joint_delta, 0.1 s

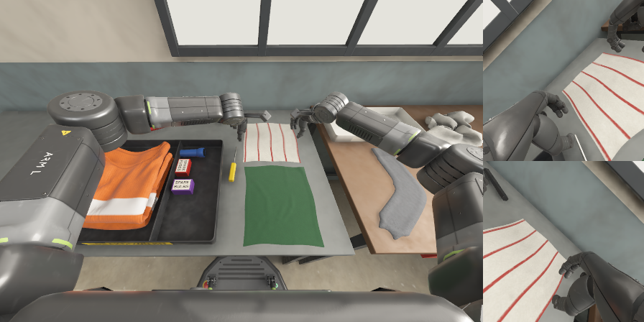R joints 76 44 -80 82 57 -53 36, 625 -242 73, 3 1 -100, 99 15 3, 40, tips 15 19 124, 24 74 125, 6 74 125, -10 40 67, -21 39 60. L joints 93 16 -103 82 55 -61 71, 587 1 91, 1 0 -100, -99 15 -1, 40, tips 15 -20 124, 24 -74 125, 6 -74 125, -10 -40 66, -22 -39 60. Torso joints 279. Base. Head 0 50. Camera 95 -1 561, 60 0 -80, 0 -100 0

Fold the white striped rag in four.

R483487496468503523478499t500500500i500500500m500499500r500500500l499500500 L464442496390500542462501t500500500i500501500m500500500r499500500l501500499 T501 B500500500
